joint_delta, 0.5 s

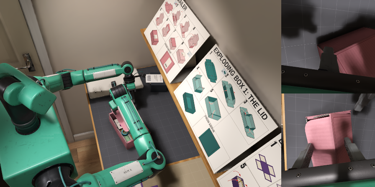R joints 64 -4 -80 90 56 -88 -6, 486 212 179, 14 22 -97, 98 7 16, 70. L joints 33 40 -29 83 77 -91 3, 605 300 92, -5 -50 -87, -27 -83 49, 0. Torso joints 732. Base. Camera 141 -590 1335, 32 56 -76, 89 -46 4

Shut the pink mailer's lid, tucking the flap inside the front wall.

R500500499500497500501499 L511430458470482491531500
